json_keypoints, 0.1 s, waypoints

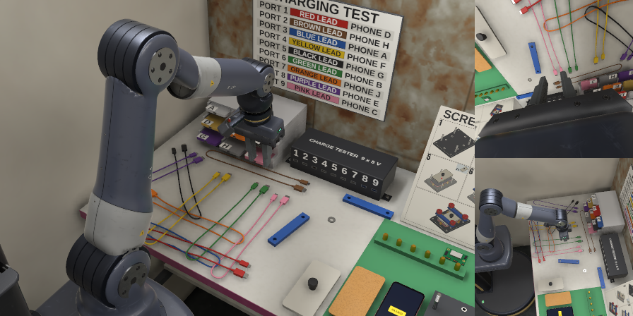R 508 -27 206, 11 -1 -99, 0 100 -1, 28. Base. Camera -325 -537 980, 65 44 -62, 55 -83 -2
{"arm": {"points": [495.3, -26.0, 324.9, 508.4, -50.9, 205.8, 508.5, -2.7, 205.5]}, "base": [0.0, 0.0, 0.000]}

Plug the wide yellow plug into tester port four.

{"arm": {"points": [506.9, -8.8, 306.2, 518.9, -30.7, 186.9, 518.9, 12.5, 186.8]}, "base": [0.2, 0.5, 0.000]}
